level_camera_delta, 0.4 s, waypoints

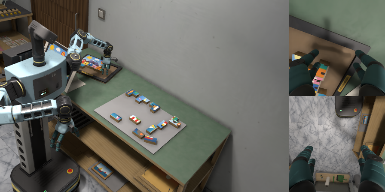R -242 1011 924, 0 100 0, 57 0 82, 112, tips 19 -66 131, 19 66 131, -19 66 131, -19 -66 131. L -146 1231 1956, 0 100 1, -7 1 -100, 87, tips 19 52 131, 19 -51 131, -19 -51 131, -19 52 131. Base. Camera 1301, 9 59 80, 99 -15 0

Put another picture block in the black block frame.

R500500500 L599498405500439499501t500500500i500500500m500500500r500500500 B500500500
